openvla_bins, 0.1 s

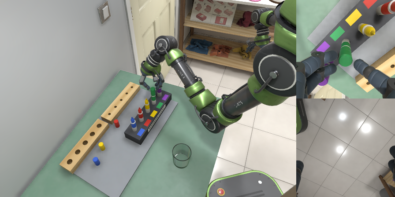R 628 -242 1264, 8 65 76, -20 -73 65, 126, tips 0 -75 146, 12 74 147, -12 74 147. L 21 -59 1036, 8 65 76, -98 18 -5, 25, tips 0 21 145, 12 -21 147, -12 -21 147. Base. Camera 935, -8 -64 -76

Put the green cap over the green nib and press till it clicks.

128 128 128 128 128 128 255 128 128 128 128 128 128 128 128 128 131 128 129 128 128 128 32 128 128 128 128 128 128 128 129 128 128 128 128
